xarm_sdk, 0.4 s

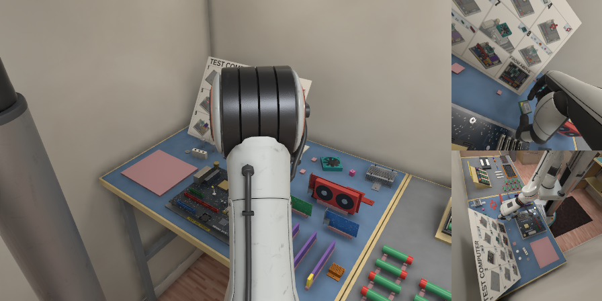R 541 457 39, 2 -10 -100, 99 12 1, 26, tips 23 34 155, 23 100 156, 9 64 89, -14 60 80, -31 60 72. Base. Camera -50 -97 667, 49 67 -56, 79 -61 -4
arm.set_servo_cartesian([541.3, 457.0, 39.5, 179.3, 5.6, 96.7])
arm.set_gripper_position(161)
arm.move_thumb(23.5, 34.5, 154.8)
arm.move_index(23.4, 99.7, 156.4)
arm.move_middle(9.2, 63.5, 89.4)
arm.move_ring(-14.1, 60.0, 79.7)
arm.move_little(-31.2, 59.7, 72.0)
base.move(0.0, 0.0, 0.0)

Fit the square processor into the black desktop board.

arm.set_servo_cartesian([474.9, 493.4, 48.6, 179.9, 4.9, 125.2])
arm.set_gripper_position(67)
arm.move_thumb(24.5, 43.7, 151.9)
arm.move_index(24.4, 91.0, 153.5)
arm.move_middle(9.3, 63.0, 89.7)
arm.move_ring(-14.3, 60.4, 79.5)
arm.move_little(-30.4, 59.2, 72.3)
base.move(0.0, 0.2, 0.0)
